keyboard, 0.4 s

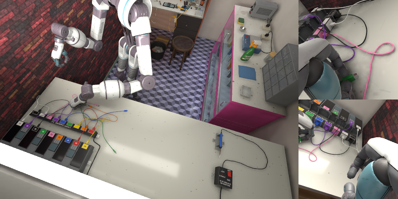R -630 904 831, 0 100 0, -46 0 -89, 2, tips 24 42 133, 27 75 135, 9 54 93. L -513 1107 561, -3 100 9, 93 0 38, 0, tips 25 -46 130, 28 -71 132, 9 -54 88. Base. Camera 1102, 4 86 50, 100 -5 0

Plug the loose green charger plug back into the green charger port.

R> x1 L> r15 thumb 0 -4 0 index 1 4 1 middle 0 0 -5
